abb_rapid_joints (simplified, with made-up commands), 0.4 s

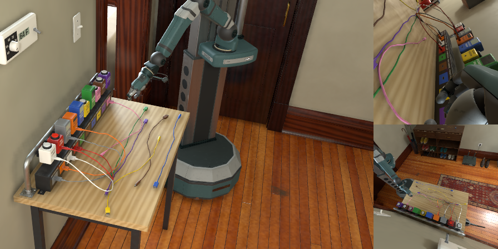R joints 74 45 96 -13 -22, 245 -653 75, -14 -33 -93, 54 -81 20, 17, tips 17 25 107, 17 70 107, 6 43 74. Torso joints 629. Base. Camera 1969 -1476 1216, -69 47 -55, 49 86 11
MoveAbsJ [74.3,45.4,95.8,-12.8,-22.2], v10, fine, tool0;
g_MoveTo 16.8;
Set_thumb [17.1,24.6,106.6];
Set_index [17.2,69.7,107.5];
Set_middle [5.7,43.2,74.2];
Set_torso [628.5];
Set_base [0.0,0.0,0.0];

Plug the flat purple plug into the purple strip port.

MoveAbsJ [72.0,43.5,101.9,-16.5,9.8], v150, fine, tool0;
g_MoveTo 17.0;
Set_thumb [17.5,24.0,106.6];
Set_index [17.3,69.8,107.4];
Set_middle [5.7,43.2,73.7];
